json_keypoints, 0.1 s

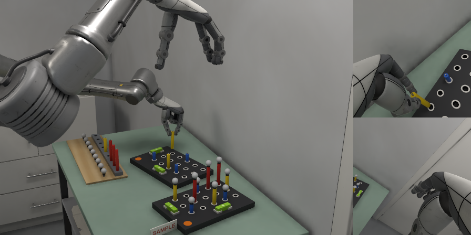R 540 -428 563, 0 0 -100, 100 0 0, 104, tips 9 -10 133, 25 112 135, 7 113 135, -11 113 131. L 786 227 111, -1 0 -100, -99 13 1, 0, tips 17 -39 134, 17 -61 135, 7 -49 68, -11 -47 60. Base. Camera 148 -1282 792, 37 86 -36, 92 -40 0
{"right": {"points": [540.0, -427.9, 683.1, 477.8, -427.8, 563.3, 601.5, -427.8, 562.9], "thumb": [8.8, -10.0, 133.1], "index": [24.9, 112.2, 134.9], "middle": [6.5, 112.7, 135.3], "ring": [-11.4, 113.1, 131.3]}, "left": {"points": [787.3, 227.0, 231.0, 776.0, 228.1, 111.1, 795.9, 225.5, 110.9], "thumb": [16.6, -38.8, 134.2], "index": [17.2, -61.5, 135.4], "middle": [6.9, -48.7, 68.2], "ring": [-10.8, -46.5, 59.8]}, "base": [0.0, 0.0, 0.000]}

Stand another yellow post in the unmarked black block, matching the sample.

{"right": {"points": [538.7, -427.3, 683.8, 476.6, -427.3, 563.9, 600.3, -427.2, 563.7]}, "left": {"points": [788.1, 226.0, 219.1, 778.5, 227.2, 99.1, 798.3, 224.7, 99.1], "thumb": [17.3, -52.7, 129.4], "index": [20.2, -47.7, 129.5], "middle": [6.9, -48.7, 68.1], "ring": [-10.7, -45.7, 60.5]}, "base": [0.0, 0.0, -0.001]}
